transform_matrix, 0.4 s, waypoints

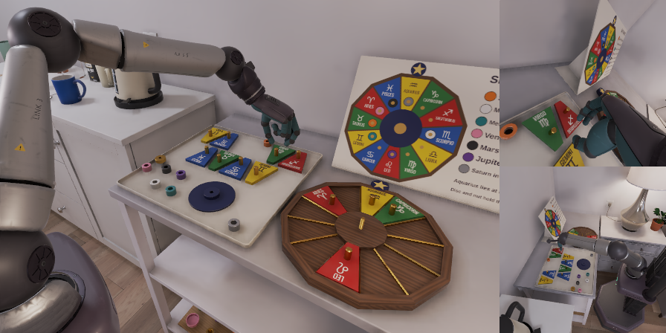R 664 39 88, 5 -1 -100, 59 -80 4, 26, tips 15 27 124, 24 67 125, 6 67 125, -10 40 66, -22 39 59. Base. Camera 133 -420 462, 56 62 -55, 73 -69 -3
matrix: 0.804 0.592 0.048 0.664 0.593 -0.805 -0.014 0.039 0.031 0.040 -0.999 0.088; gripper: 0.026; thumb: 0.015 0.027 0.124; index: 0.024 0.067 0.125; middle: 0.006 0.067 0.125; ring: -0.010 0.040 0.066; little: -0.022 0.039 0.059
base: 0.000 0.000 0.000

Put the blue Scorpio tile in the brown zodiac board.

matrix: 0.799 0.601 0.004 0.662 0.601 -0.799 -0.003 0.221 0.002 0.004 -1.000 0.085; index: 0.023 0.067 0.125; little: -0.021 0.039 0.060
